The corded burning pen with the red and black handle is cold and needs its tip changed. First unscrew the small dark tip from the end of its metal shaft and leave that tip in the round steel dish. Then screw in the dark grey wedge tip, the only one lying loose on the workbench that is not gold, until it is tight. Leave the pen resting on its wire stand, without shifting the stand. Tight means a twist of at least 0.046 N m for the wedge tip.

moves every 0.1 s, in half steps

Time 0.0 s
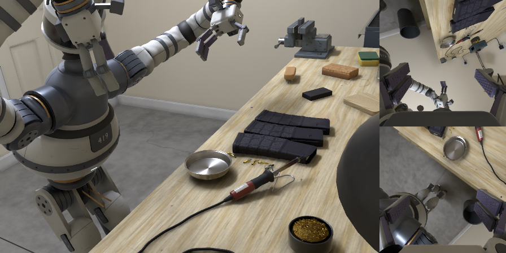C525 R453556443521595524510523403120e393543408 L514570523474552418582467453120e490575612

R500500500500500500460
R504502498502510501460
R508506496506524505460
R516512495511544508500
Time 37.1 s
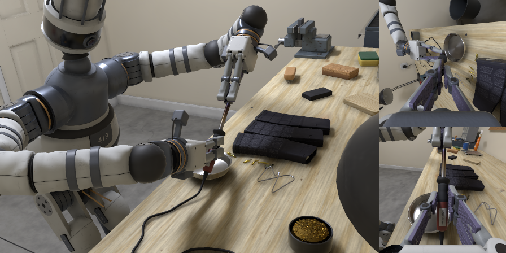C525 R502601441551534579586489449020e405579395 L514583468463561430522579557003e514583562

R499502502496504492500e484510495 L500496497540432577500
R499500502496506492500 L501496496541432580500
R499502502496506492500 L501496496541432580500
R497498500496504492500 L504496495542430578500
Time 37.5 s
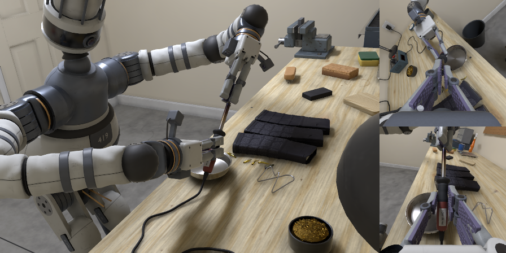C525 R502601441557533576582483446020e402581394 L514582467463561430450551570003e513580562

R499500502496504492500 L505498496540432577500e498482503
R499500502496506492500 L505498496542432578500
R497500500496504492500 L505500496540432577500
R498500499496504492500 L505500496540432577500e498484503
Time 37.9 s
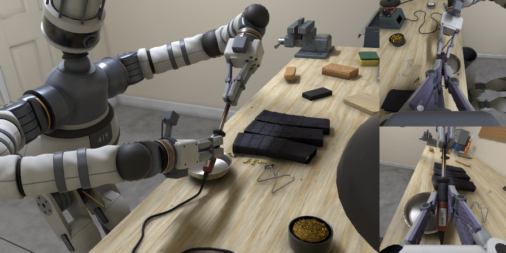C525 R501602441562532572579477443020e399581393 L515582466463561430409490539003e513575563

R499500502496506492500 L506500499540432577500
R499500502496506492500 L506502499542432578500
R497500500496504492500 L506502499542432578500e496482502
R497500500496504492500 L504504501542432578500
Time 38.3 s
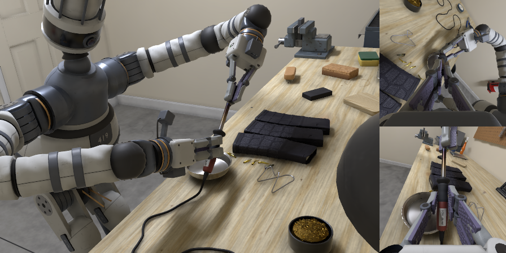C525 R501602442567531568574471440020e396581392 L517582466463561430425436484003e512572564

R499500502496506492500 L506504502542430578500
R499500502496506492500 L503504502542432578500e495486506
R497500500497504490500 L502504504540432577500
R499500502497504490500 L502504504542432578500
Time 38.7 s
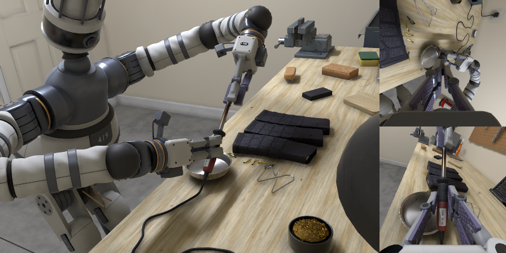C525 R501602442572528564570465437020e394581392 L517583467463561430488422439003e511568565

R499500502496506492500 L502506504540432577500
R497500500496506492500 L499504504540432577500e494482508
R497500500496504492500 L496504505540432577500
R499500502496506492500 L496502505542432578500
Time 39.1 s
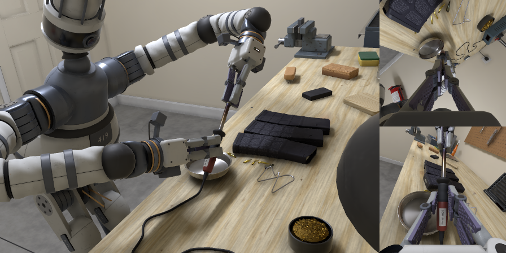C525 R501602442576526559564459435020e392582392 L517584468463561429559457432003e509564567

R499500502498506493500 L496502505541432580500e491482506
R497500500498506493500 L496500502540432577500
R499500502496506492500 L496500502540432577500
R499498502498504493500 L496498502532448561500
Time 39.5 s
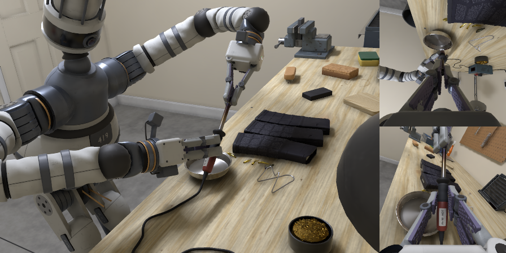C525 R501602442580523555559454433020e390582392 L516584468463561429593517467003e507559568

L497500500516474532500
R500500500498500499500 L500500500504492508500
hold
hold
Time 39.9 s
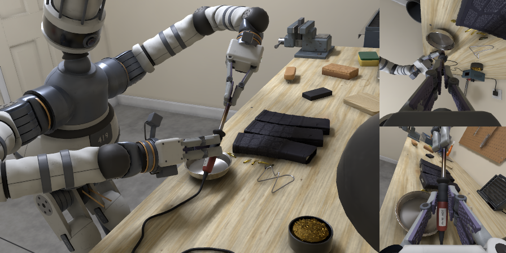C525 R501602442581523554558453433020e390582392 L516584468464561429593526474003e506558569

hold
L500498503
L502496504
L502496504
hold
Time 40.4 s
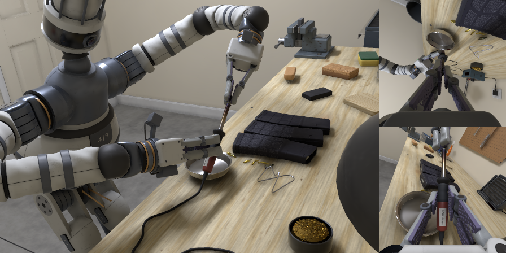C525 R501602442581523554558453433020e390582392 L516584469464561429593526474003e506558569

hold
L504492508
L507484518500502497500
R498500496 L503482520497508488500
R494500491502500501500 L497484515492516477500e500502510
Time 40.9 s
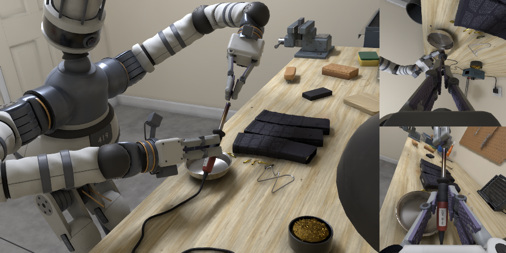C525 R500602442581523554558453433020e390582392 L517581472464561430593522471003e506557571

R485498474506498505500 L487490500487526460500
R473498455511494508500 L480500490482534447500
R462496437514490511500 L475502484481540439500
R455496427516488512500 L476504485482542437500
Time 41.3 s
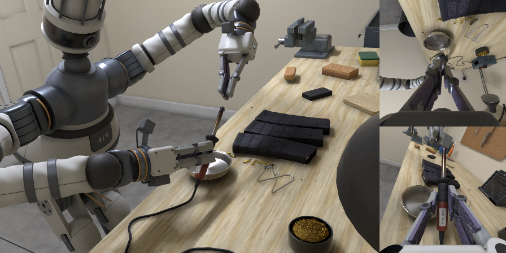C525 R496602436578523558562459433020e384585391 L514580471470564430588491453003e505557572

R452494420517488515500 L479506485485546437500
R454496421518488516500 L479504485486546438500e502502494
R454496421518490516500 L479504485486544438500e502502494
R454496424517490515500 L476506485488544439500e500498493
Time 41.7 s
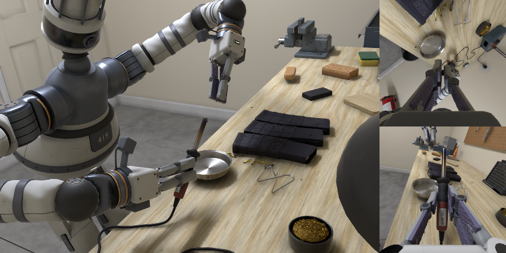C525 R486601419570523567571475434020e379586392 L509581468478569431554450433003e505556571

R454494424517488515500 L476506485489548437500
R458494429515490513500 L476502485491548438500
R468498446512492511500 L478506486494548438500
R481498466508494506500 L476504485495548439500
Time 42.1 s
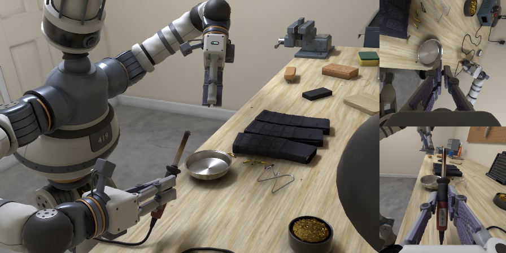C525 R477600404563522574577489438020e381586391 L505582464486572432501431428003e505555569

R490498483 L478504486497550440500
R496498495502498501500 L478504486498550439500e499494477
R500498500 L476504485501550438500e499494482
L476506485502550440500
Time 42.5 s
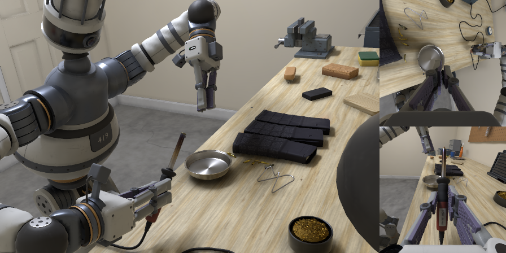C525 R475600401561521577579492439020e382586391 L499583461496575434440445441003e504553565

L477506483504550441500
L479504485504552441500
L480506487507552440500
L481510489508552442500e495492474
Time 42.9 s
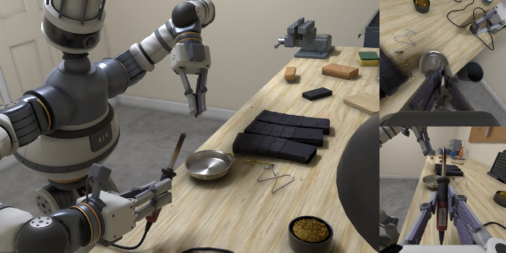C525 R475600401561522577579492439020e382586391 L495584458505577436406482470003e503550560

R500500500 L488514489512552444500e498496476
Re497506500 L496520492513552445500e498498479
L500524493514554443500e497496480
L504530495514554443500e500502483
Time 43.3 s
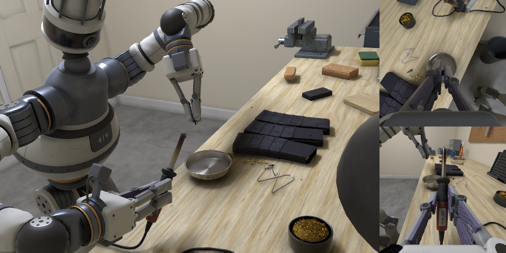C525 R475600401561522576579492439020e382587391 L493588456513579440402519504003e502549555

L504526495516552445500e499500484
L504530495519552444500
L505528494520554445500
L504526495521552448500
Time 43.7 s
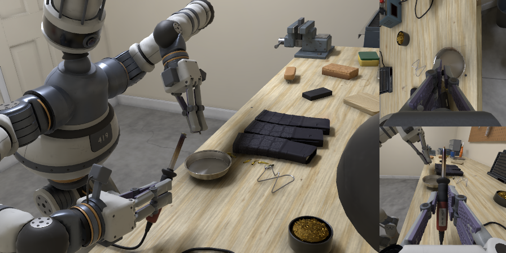C525 R475600401561521577579492439020e382586391 L494594454523579443431554548003e502549552

L504536495519544457500
L505540494516536465500
L506538492510522480500e505512484
L504530495504510491500e506512489
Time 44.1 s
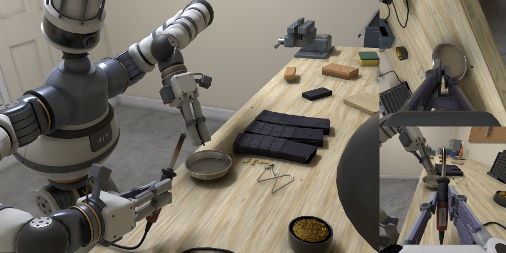C525 R475600401561522577579492439020e382586391 L495602453528579446462561569003e501550548

L500518497e505510494
L498506499
hold
hold
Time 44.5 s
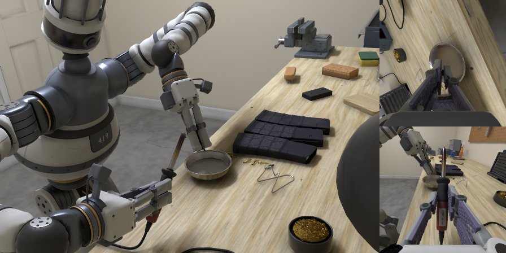C525 R475600401561521577579492439020e382587391 L495604453528579446463561570003e502551547

L503506500
L502514497
L504518495
L501520496
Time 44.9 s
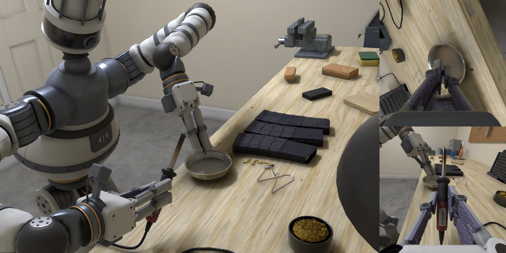C525 R475600401561522577579492439020e382587391 L496607452528579446463561570003e502552546

L502520497
L502516497500500500510
L501510498500500500509
hold
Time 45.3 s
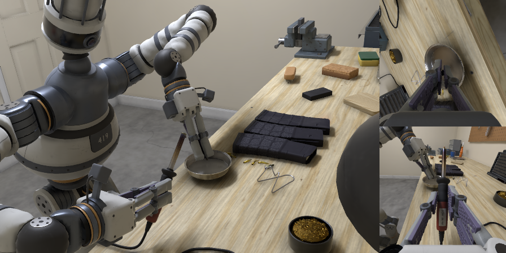C525 R475600401561522577579492439020e382587391 L496610451528579446463561570003e503553545

hold
hold
hold
hold
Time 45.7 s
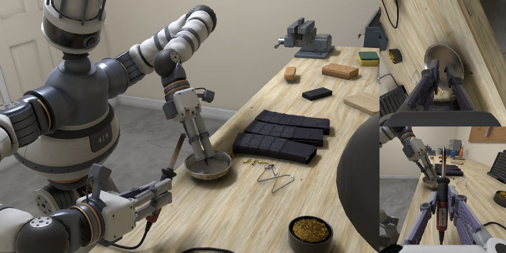C525 R475600401561521577579492439020e382587391 L496610451528579446463561570015e503553545

hold
L490500493
L483500485
L479500475
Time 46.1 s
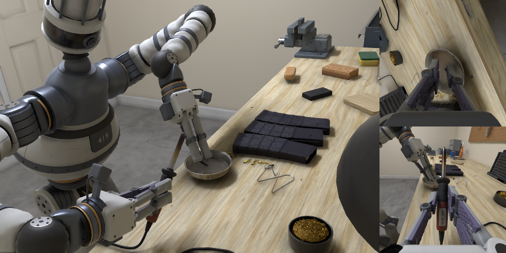C525 R475600401561522577579492439020e382587391 L494610449529579446463561570015e502552543

L481500469
L481498471e491502468
L480500480e493504475
L478500486
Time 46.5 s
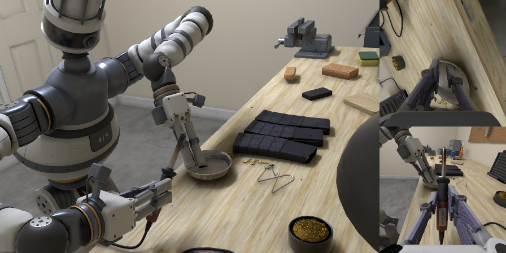C525 R475600401561522577579492439020e382586391 L490610444529579446463561570015e500552537

L476502489
L474498491
L480498493
L492498497
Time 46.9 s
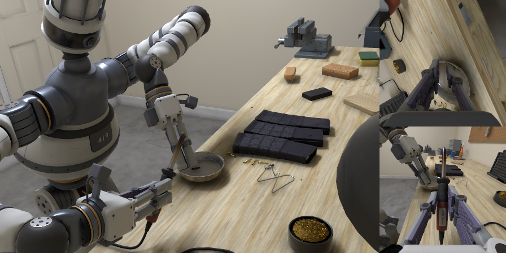C525 R475600401561521577579492439020e382587391 L485610442529579446463561570015e498551534

L504496501
hold
hold
hold
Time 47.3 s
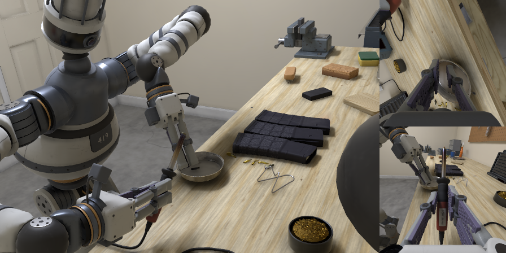C525 R475600401561521577579492439020e382587391 L486609443528579446463561570015e498551534

L500486503
L498470506
L500448510502496501500
L508436513503490502500e491478516
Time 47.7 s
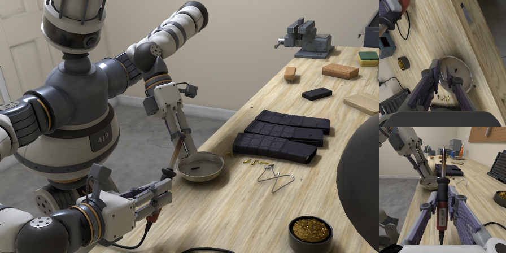C525 R475600401561521577579492439020e382587391 L486601444529579447461561569015e497548536

L534446511505476506500
L566470509507460510485
L588494505509448512500
L599510504509442512500e493512465
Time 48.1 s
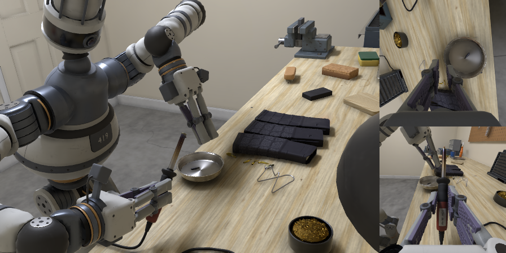C525 R475600401561522576579492439020e382586391 L501596446536585461438553557013e495546535

L602520503507440508500e495520459
L602526503506438505500e491524451
L604530504504436501500e487528443
L601536505504438498500e485536437
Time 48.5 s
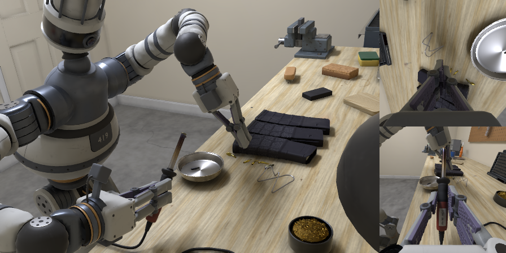C525 R475600401561522576579492439020e382586391 L522602447545588484416547526000e493551525

L596540504504444495500e486548435
L588536503502452494500
L566530502502468494500
L540514500500484493500
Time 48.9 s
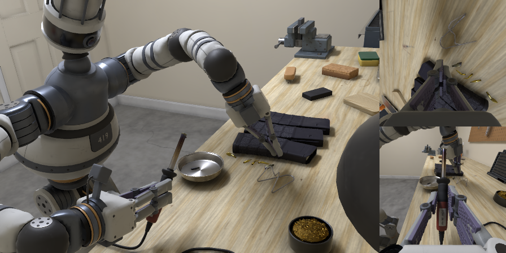C525 R475600400561521577579492439020e382586391 L538608447548588500413548502000e490562513

L520506500499494494500
hold
hold
hold
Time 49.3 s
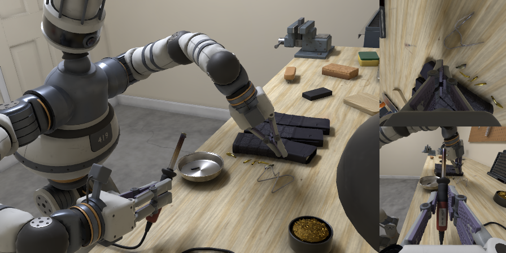C525 R475600401561521577579492439020e382586391 L540609447550587500413550501000e489563511

L500506500503498500500
L500514500504498501500
L500524500507496500500
L502526501507496500500
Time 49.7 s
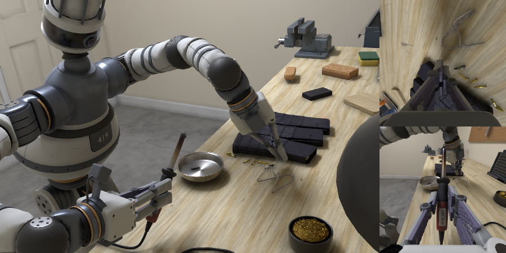C525 R475600401561522577579492439020e382586391 L540612447550587503413550501000e488566509

L500524500507496500500
L500518500506498499500
L499510502
hold
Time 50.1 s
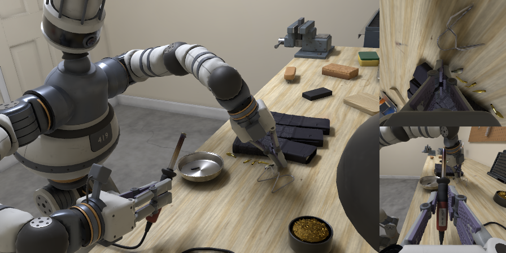C525 R475600401561521577579492439020e382586391 L540616448550587508413550501000e486569506

hold
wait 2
L500502500
L500504500
L500504500
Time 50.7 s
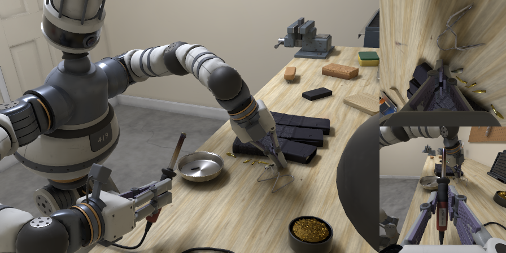C525 R475600401561521577579492439020e382586391 L540616448550586508413550501000e487569506

L500504500
L500504500
L500504500
hold
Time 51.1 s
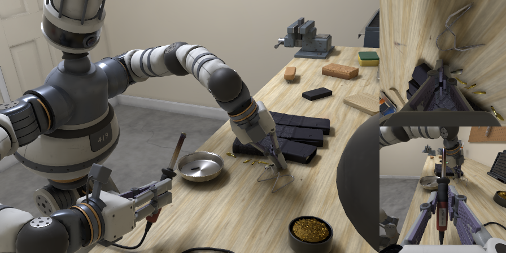C525 R475600401561521577579492439020e382586391 L540617448550586508413550501000e487569506

L500504500
hold
L500504500
L500500500
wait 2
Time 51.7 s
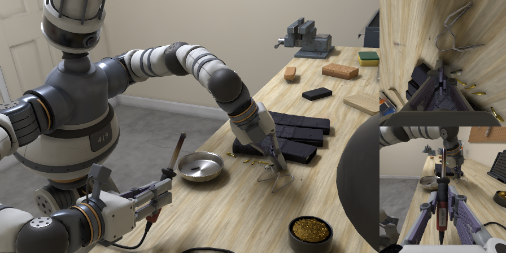C525 R475600401561521577579492439020e382586391 L540617448550586508413550501000e487569506

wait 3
L497500498
L492500497
L487500498
L485500497500498500500
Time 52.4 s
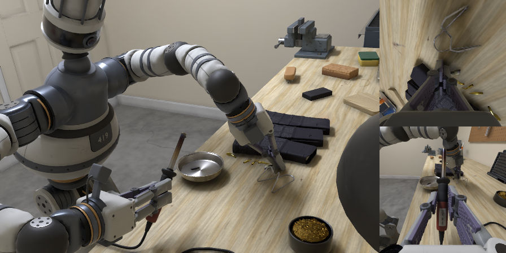C525 R475600401561521577579492439020e382586391 L538617447550586508413550501000e487569506

L484500495
L481500496
L480500497
L480500500
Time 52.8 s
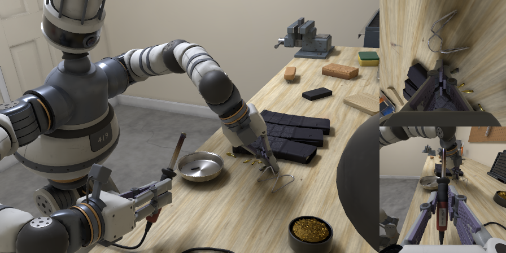C525 R475600401561521577579492439020e382586391 L535617446550586508413550500000e486567506

L480500500
L478500499500502500500
L478502499500512500500
L480502500500520500500
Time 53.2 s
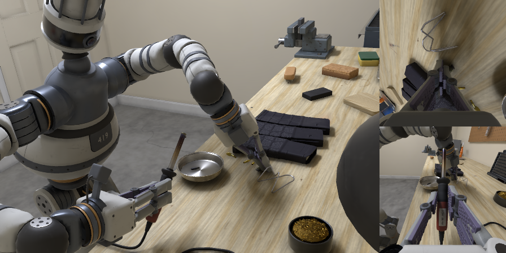C525 R475600401561521577579492439020e382586391 L530617446551586506414551503000e487564509

L479502502500526503500
L477504501500530503500
L476504502502532501500
L479502505502532501500e523486537
